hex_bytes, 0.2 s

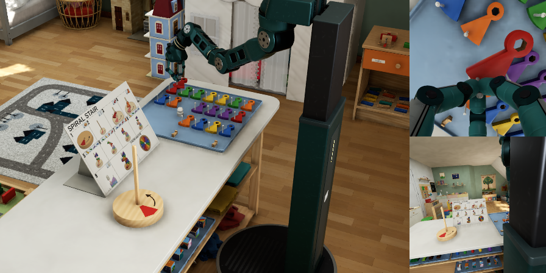R -118 1157 2401, -1 100 2, 99 1 -13, 0, tips 0 -6 152, 7 4 152, -7 4 152. Base. Camera 1327, 0 52 85, 100 -1 0

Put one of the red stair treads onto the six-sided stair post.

6E46675F782680E6F2FFF800800800800800800800800800800800800
